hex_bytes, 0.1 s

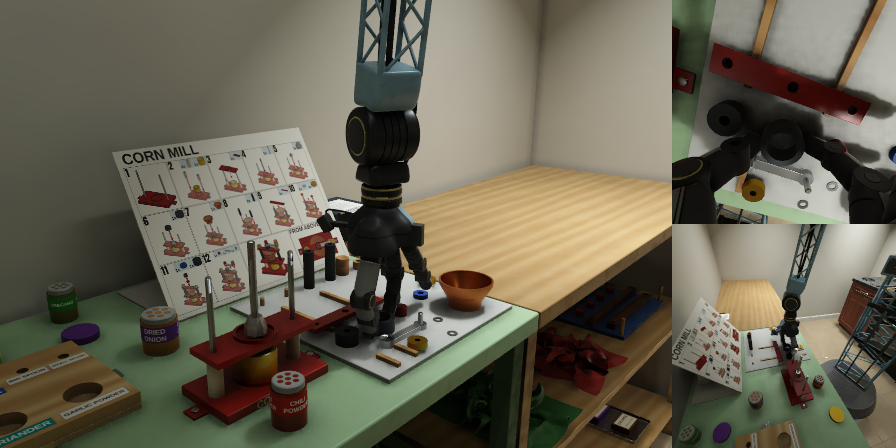R 64 397 863, 0 100 0, 45 0 89, 43, tips 0 -36 176, 30 124 157, 0 30 178, -30 124 157. Camera 431, 0 28 96, 100 1 0

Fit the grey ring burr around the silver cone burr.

800800800800800800D4580082E7F38007E68138007BE7E98007E6813
